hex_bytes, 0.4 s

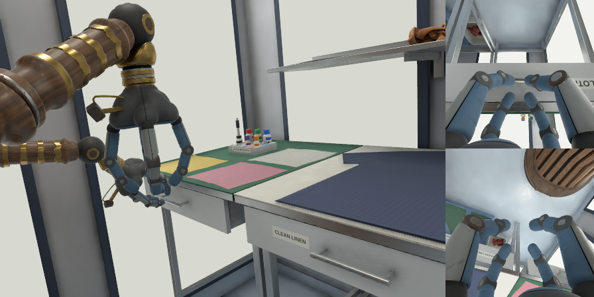R -151 154 612, 0 100 0, -28 0 96, 55, tips 0 -37 179, 37 0 179, 0 37 179, -37 0 179. L -252 327 1085, 55 70 45, -83 50 23, 32, tips 0 26 179, 26 0 179, 0 -26 179, -26 0 179. Base. Camera 1083, -2 17 99, 99 11 0

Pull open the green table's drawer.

800800800800800800B8980080080080080080080080080080080080080580284E800800800D52800800800800800800800800800800800800800800800
